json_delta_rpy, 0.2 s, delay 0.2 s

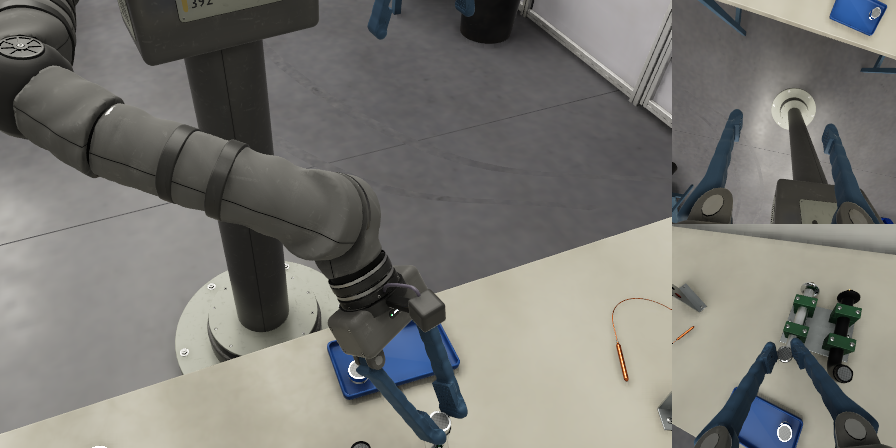R 794 -37 105, 60 23 -77, 36 -93 0, 22. L 374 181 311, 0 0 -100, 0 -100 0, 124. Camera 1003 -263 698, -62 31 -72, 45 89 0

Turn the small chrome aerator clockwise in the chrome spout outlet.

{"right": {"position": {"x": 0.6, "y": 0.0, "z": 0.0}, "rotation": {"roll": -0.4, "pitch": -0.3, "yaw": -17.3}, "grip": 0.10}, "left": {"position": {"x": 0.0, "y": 0.1, "z": 0.0}}}
